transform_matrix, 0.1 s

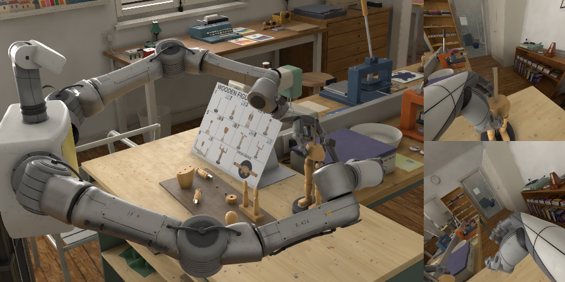R 872 -155 281, 14 91 -39, 99 -15 0, 39, tips 14 23 134, 26 78 136, 7 78 135, -11 43 71. L 837 102 217, 17 -49 -85, -95 -32 0, 40, tips 14 -23 134, 25 -80 135, 7 -79 135, -11 -47 60. Base. Camera 328 -1374 939, 12 91 -40, 99 -15 -5
right matrix: 0.056 0.988 0.142 0.872 0.388 -0.153 0.909 -0.155 0.920 0.004 -0.392 0.281; gripper: 0.039; thumb: 0.014 0.023 0.134; index: 0.026 0.078 0.136; middle: 0.007 0.078 0.135; ring: -0.011 0.043 0.071
left matrix: 0.272 -0.948 0.168 0.837 -0.809 -0.320 -0.493 0.102 0.521 -0.002 -0.853 0.217; gripper: 0.040; thumb: 0.014 -0.023 0.134; index: 0.025 -0.080 0.135; middle: 0.007 -0.079 0.135; ring: -0.011 -0.047 0.060
base: 0.000 0.000 0.000

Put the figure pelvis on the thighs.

right matrix: 0.057 0.988 0.142 0.872 0.387 -0.153 0.909 -0.155 0.920 0.004 -0.392 0.281; index: 0.026 0.079 0.135; ring: -0.011 0.044 0.071
left matrix: 0.272 -0.948 0.168 0.837 -0.809 -0.320 -0.493 0.102 0.521 -0.001 -0.853 0.212; gripper: 0.025; thumb: 0.011 -0.040 0.130; index: 0.024 -0.071 0.134; middle: 0.007 -0.070 0.133
